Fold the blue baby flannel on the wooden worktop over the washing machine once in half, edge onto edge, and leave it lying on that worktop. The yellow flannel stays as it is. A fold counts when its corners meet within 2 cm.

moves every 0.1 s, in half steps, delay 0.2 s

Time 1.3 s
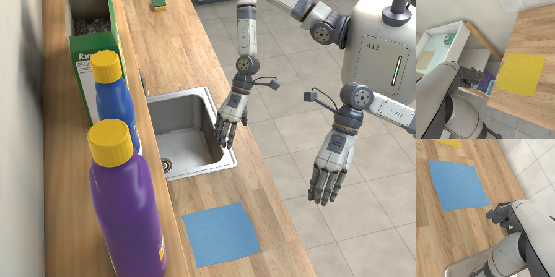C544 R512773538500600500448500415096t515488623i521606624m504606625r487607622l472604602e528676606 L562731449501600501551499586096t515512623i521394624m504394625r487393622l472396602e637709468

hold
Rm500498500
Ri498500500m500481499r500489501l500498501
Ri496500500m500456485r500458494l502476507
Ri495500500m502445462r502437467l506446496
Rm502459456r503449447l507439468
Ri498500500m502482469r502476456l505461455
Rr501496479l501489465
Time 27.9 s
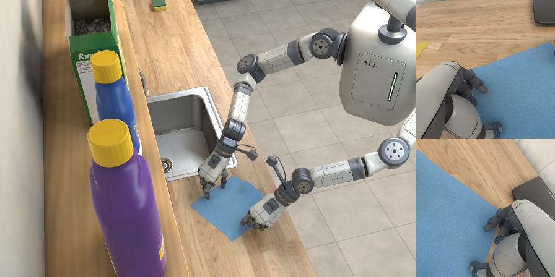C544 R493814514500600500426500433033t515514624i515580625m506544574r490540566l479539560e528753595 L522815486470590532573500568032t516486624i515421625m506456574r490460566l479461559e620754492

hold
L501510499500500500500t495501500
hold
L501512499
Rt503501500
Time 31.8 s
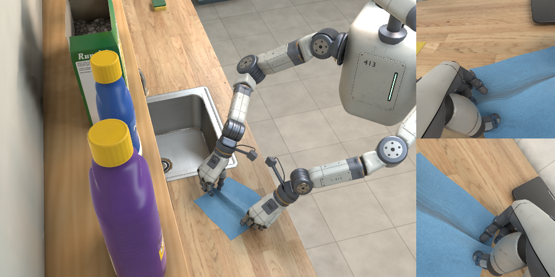C544 R493814513500600500426500433006t515530625i516559627m506544574r490540566l479539560e528754595 L522816486472590534574498567019t517473625i515422625m506456574r490460566l479461559e618753493

Rt500506500i501491498
Ri501494498 Lt499498500
R500510503t501505499i501494498 Lt499498500
Rt501511496i502487495m500500497r500500498l500501498 Lt499497500
Rt502517493i503481492r500500497l501500497 Lt499497500
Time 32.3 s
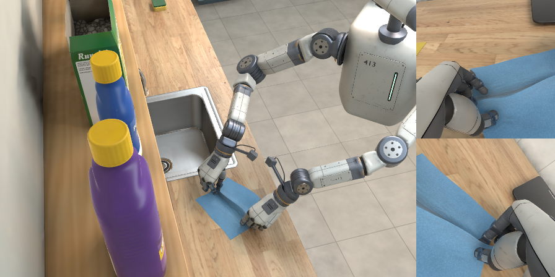C544 R493814514501600500426501433000t514535625i517551625m506544574r490540566l479539560e528754595 L522816486472590534574498567013t516467624i515423625m506456574r490460566l479461559e618753493

Rt502518493i503481491m500500497l501501497 Lt499497500
Rm500500497r500500497l501501497 Lt499497500
Ri502482492m500500497r500500497 Lt499497500
R500512500m500500497l500500498 Lt499497500
Rm500500497r500500497l500500498 Lt498497500
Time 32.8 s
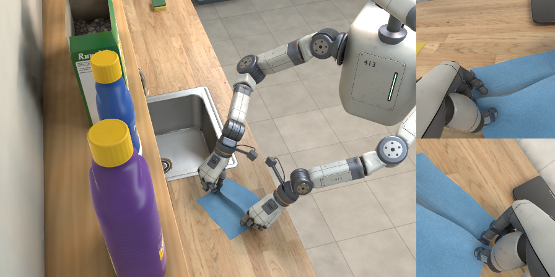C544 R493814514501600501426501433000t515536624i519549625m506544570r490540562l479540556e528753595 L522816486472590534574498567009t517463624i515423625m506456574r490460566l479461559e618753493

Rt503520493i503482491m500500497l500500498 Lt498497500
R500510503m500500497r500501497l500501498 Lt498497500
Rm500500497l500501498 Lt499496500
Rr500501498 Lt498495500
R499512501m500501498l500501499 Lt498495500
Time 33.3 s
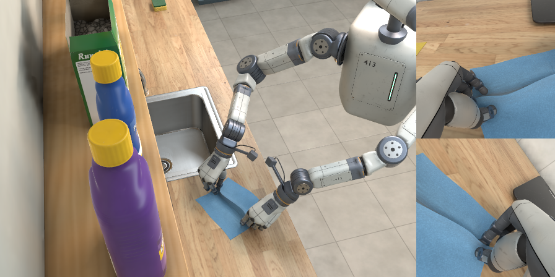C544 R494814514501600501426501433000t514536624i517549625m506544565r490541558l479541553e528754595 L522816486472590534574498567005t517459625i515423625m506456574r490460566l479461559e618753493

Rr499501499
Rt503519494 Li500502500
Rr499501499 Lt499493497i501511499m500500498r500500499l500500499
R500510503r500501499 Lt500487494i502517497m500500497r500500497l500500497
L503512500t501484493i502520496m500500497l501500497
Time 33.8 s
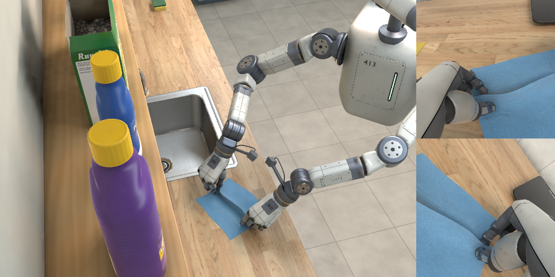C544 R493814513501600501426501433000t514536624i517549625m506545563r490542556l478542551e528754595 L522816486472590534574498567000t517454625i515423625m506456574r490460566l479461559e618753493

Lt501489496m500500497r500500497
Lm500500497r500500497l501499498
Ri504480491 Lm500500497l500500498
Lt500490496i501514497m500500497r500500497l500500498
L503508500501498499500m500500497r500500497l500500498
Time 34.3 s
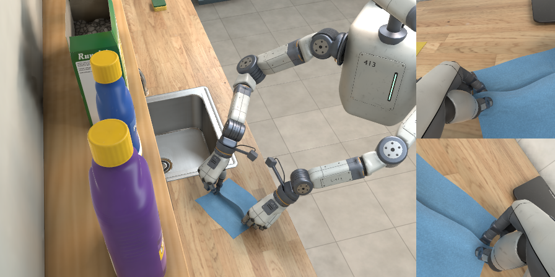C544 R494814513501600501426501433000t514537624i517550625m506545563r490543556l478542551e528754595 L522816486472590533574498567000t516446622i516431625m506456570r491460562l479460555e618753493

R500504503500498500500 L503504500499496499500m500500497l500499498
R500494503 L503494500499496499500i501515496m500500497r499499497l500499498
R497480503 L503480500m500500497e509490481
R497464500499498501500 L501464499t500492496i501512497l500499499e507478474
R496452499 L500454494500500500500t500497499i501507499m500500497r500499499l500499499e506474476
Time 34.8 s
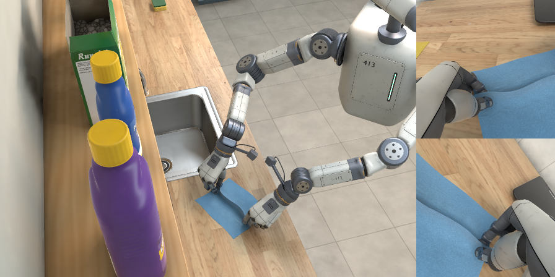C544 R493813514501600501426501433000t514536625i517549625m506545563r490543556l478542551e528753595 L522815486471590532573499569000t516446622i516431625m506454568r490459558l479460552e619754492

R491446498 L495446493t500499499i501506499e503474479
R487446491 L489444488r500498499e496474486
R484448485 L485448487m500501498e491472492
R484456485 L485458487e487474496
R487468488 L485468487e487474499
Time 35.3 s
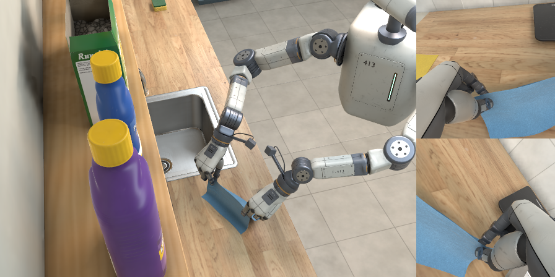C544 R492801513500600500427500432000t514536625i517549625m506545563r490543556l478542551e525748596 L521803484471590532572499569000t516448623i516432625m506454565r490458557l478459551e620748486

R490482491 L490480491e490478499
R494492495 L494490495e494486500
Le497494500
hold
hold
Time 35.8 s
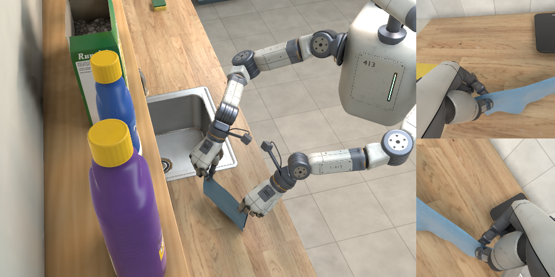C544 R488793510500600500427500432000t514536625i517549625m506545563r490543556l478542551e524747593 L518795481471590532573499569000t516448623i516432625m506455564r490457556l478459551e617741485

R500500500
hold
hold
hold
hold
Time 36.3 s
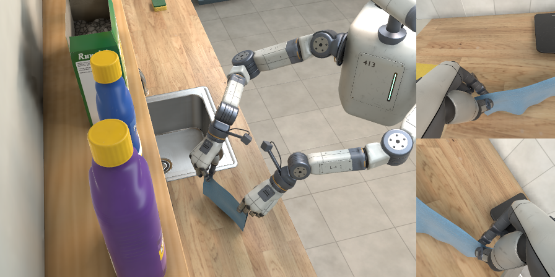C544 R488793510500600500427500432000t514536625i517549625m506545563r490543556l478542551e524747593 L518795481471590532573499569000t516448623i516432625m506455564r490457556l478459551e617741485

R509502508495500509500 L510502507492500509500
R521506519487502518500 L522508517484500518500
R533518529481502521500 L533522529480500522500
R537530536479500524500 L539534535479500524500
R539540538479500524500 L539540535479500524500t500496499i500506499
